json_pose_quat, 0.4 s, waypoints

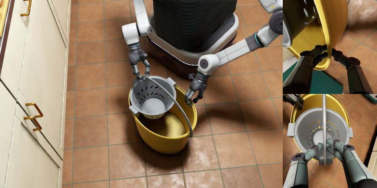R 578 134 380, 27 55 -79, 96 -11 25, 8, tips 0 -26 146, 12 -1 147, -12 -1 145. L 475 372 271, 52 8 -85, -80 40 -45, 1, tips 0 8 145, 12 -10 147, -12 -11 147. Camera 1177 786 1645, -35 -40 -85, -69 72 -5
{"right": {"position": [0.578, 0.134, 0.380], "rotation": [0.112, -0.678, -0.659, -0.306], "gripper": 0.008, "thumb": [0.000, -0.026, 0.146], "index": [0.012, -0.001, 0.147], "middle": [-0.012, -0.001, 0.145]}, "left": {"position": [0.475, 0.372, 0.271], "rotation": [0.250, -0.536, 0.798, -0.116], "gripper": 0.001, "thumb": [0.000, 0.008, 0.145], "index": [0.012, -0.010, 0.147], "middle": [-0.012, -0.011, 0.147]}}

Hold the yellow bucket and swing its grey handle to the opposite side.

{"right": {"position": [0.608, 0.128, 0.377], "rotation": [0.153, -0.753, -0.579, -0.272], "gripper": 0.006, "thumb": [0.000, -0.025, 0.145], "index": [0.012, -0.002, 0.145]}, "left": {"position": [0.474, 0.373, 0.271], "rotation": [0.250, -0.536, 0.798, -0.115], "gripper": 0.000, "thumb": [0.000, 0.006, 0.144], "index": [0.012, -0.004, 0.146], "middle": [-0.012, -0.006, 0.145]}}
